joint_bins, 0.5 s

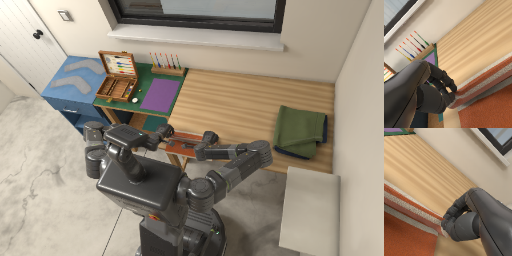R joints 71 32 -115 116 3 -77 108, 431 -82 85, 27 2 -96, 96 6 27, 0, tips 16 45 122, 16 59 125, 3 55 125, -13 50 122, -27 52 110. L joints 54 47 -96 121 -4 -77 97, 418 156 84, 27 1 -96, -96 -5 -27, 0, tips 16 -43 122, 26 -56 126, 4 -55 124, -12 -50 122, -28 -52 109. Torso joints 388. Base. Camera -249 -433 1401, 47 30 -83, 34 -93 -15

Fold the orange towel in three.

110 126 120 129 100 116 139 0 128 128 128 128 128 128 128 128 128 128 128 128 128 128 128 114 125 114 128 97 120 144 0 128 128 128 128 128 128 128 128 128 128 128 128 128 128 128 127 128 128 128
